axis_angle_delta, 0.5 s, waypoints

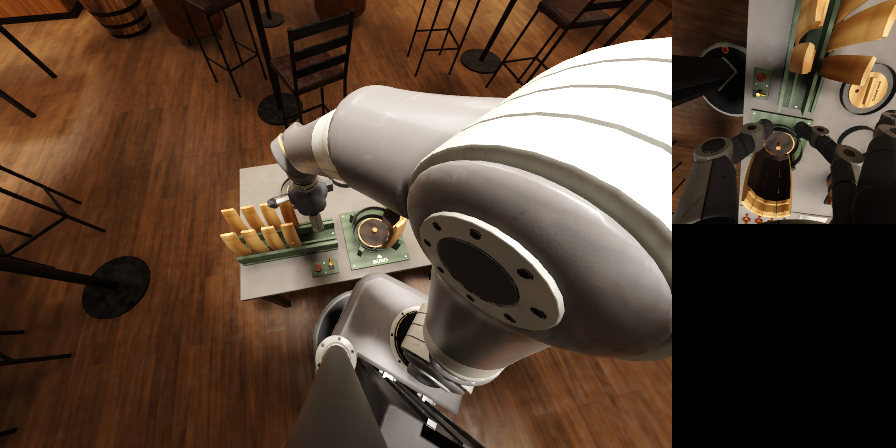R 233 389 303, 0 -2 -100, 69 72 -2, 28, tips 0 -27 176, 30 123 159, 0 24 178, -30 122 159. Base. Camera -7 185 917, 37 20 -91, 47 -88 0

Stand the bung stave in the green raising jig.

position: -4.3 8.1 -2.5; rotation: 0.11 0.03 -0.99 8.0; gripper: 2.8; thumb: 0.0 0.0 0.0; index: 0.0 0.3 -0.3; middle: 0.0 0.0 0.0; ring: 0.0 0.3 -0.3
base: 0.0 0.0 0.0
